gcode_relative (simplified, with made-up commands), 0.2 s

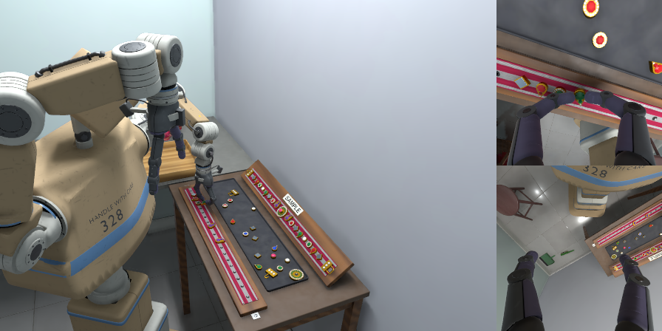R 280 -99 540, 0 0 -100, 0 100 0, 126, tips 0 -74 146, 0 74 147. L 146 491 43, 0 1 -100, 83 -56 -1, 13, tips 0 16 130, 0 -14 131. Base. Camera 589 -758 947, -18 85 -49, 97 22 2

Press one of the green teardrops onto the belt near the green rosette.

T2 G91 G1 X0.4 Y-21.9 Z-1.6 A0.1 B-0.1 C-13.1 S0.0
